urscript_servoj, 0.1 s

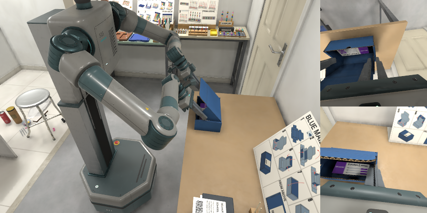R joints 61 22 -94 117 -164 94 98, 596 -37 873, 68 -1 -74, -4 -100 -3, 2. L joints 50 40 -73 131 -158 94 80, 572 158 913, 62 -1 -78, -1 100 -3, 18. Torso joints 773. Base. Camera 540 -838 1590, -16 75 -64, 98 18 -4
servoj([1.0584, 0.3916, -1.6405, 2.0470, -2.8567, 1.6391, 1.7049]) # right
rq_move(251) # right
servoj([0.8700, 0.6918, -1.2815, 2.2835, -2.7624, 1.6418, 1.3899]) # left
rq_move(219) # left
set_torso([0.773])
set_base([0.000, 0.000, 0.0000])

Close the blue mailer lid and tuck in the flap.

servoj([1.0575, 0.3904, -1.6415, 2.0453, -2.8603, 1.6405, 1.7069]) # right
rq_move(255) # right
servoj([0.9955, 0.7717, -1.2568, 2.2945, -2.4991, 1.6396, 1.1582]) # left
set_base([0.000, 0.000, -0.0002])
